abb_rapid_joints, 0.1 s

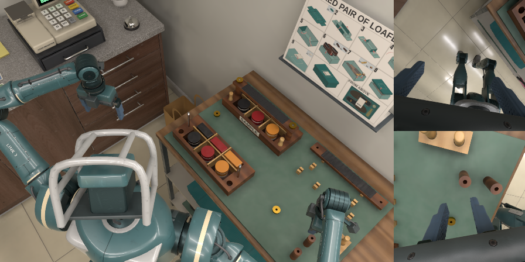R joints 100 113 -87 113 -88 103 -81, 243 -537 153, 0 1 -100, -99 15 0, 36. L joints 149 48 -117 108 131 -98 54, 356 217 344, 0 0 -100, 0 -100 0, 110. Torso joints 386. Base. Camera -206 -276 1254, 53 16 -83, 28 -96 0
T_ROB_R: MoveAbsJ [100.3,112.6,-87.3,113.2,-88.1,103.0,-80.8], vmax, fine, tool0;
T_ROB_R: g_MoveTo 36.4;
T_ROB_L: MoveAbsJ [149.2,47.9,-116.7,108.4,131.3,-98.0,54.2], vmax, fine, tool0;
T_ROB_L: g_MoveTo 110.0;
Set_torso [386.4];
Set_base [0.0,0.0,0.0];

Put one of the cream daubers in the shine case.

T_ROB_R: MoveAbsJ [100.2,116.0,-88.7,106.7,-91.1,101.2,-82.3], vmax, fine, tool0;
T_ROB_L: MoveAbsJ [149.0,48.0,-116.8,108.7,131.1,-97.7,54.3], vmax, fine, tool0;
Set_torso [389.1];
Set_base [0.3,0.0,0.0];
